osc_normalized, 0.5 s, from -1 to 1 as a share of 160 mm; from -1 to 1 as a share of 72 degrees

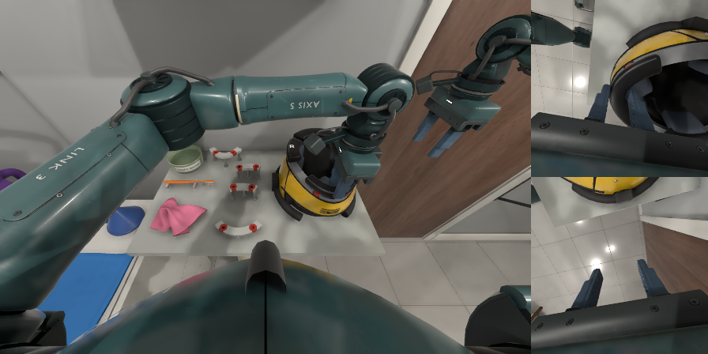R 470 -402 213, 0 0 -100, 100 0 0, 55. L 367 -162 169, 0 0 -100, 100 -2 0, 29. Base. Head 0 47. Camera 109 0 479, 68 0 -73, 0 -100 0

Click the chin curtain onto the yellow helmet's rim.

[0.000, 0.000, 0.000, 0.000, 0.000, 0.000, 0.00, -0.005, -0.004, -0.132, 0.000, 0.000, 0.000, 0.99, 0.000, 0.000, 0.000, 0.000, 0.000]
